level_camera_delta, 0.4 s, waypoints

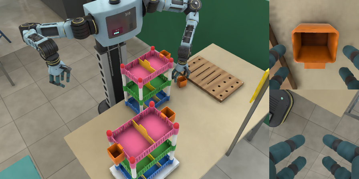R -418 818 822, 0 100 0, -40 0 -92, 23, tips 19 -20 131, 19 20 131, -19 20 131, -19 -20 131. L 262 1109 1121, 0 100 0, -91 0 -41, 78, tips 18 47 131, 19 -47 131, -19 -47 131, -19 46 131. Base. Camera 1144, -4 74 68, 100 5 0

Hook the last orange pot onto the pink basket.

R500500500500500500501t500500500i500500500m500500500r500500500 L500500500500500500479t500488500i500511500m500512500r500488500 B500500500
